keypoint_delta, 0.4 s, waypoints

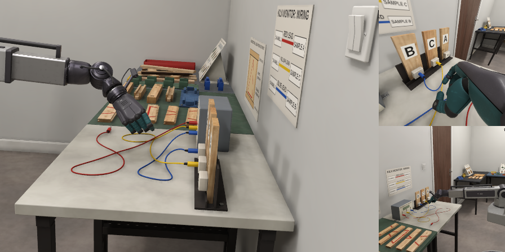R -91 367 1198, 58 79 21, 35 -1 -94, 7, tips 17 29 104, 18 66 105, 7 36 87, -9 31 78, -19 32 70. Base. Camera 467, 2 28 96, 100 -6 0

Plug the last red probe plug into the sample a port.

R455524543466487556479487575t500499501i500500500m500500500r500500500l500500501 B500500500
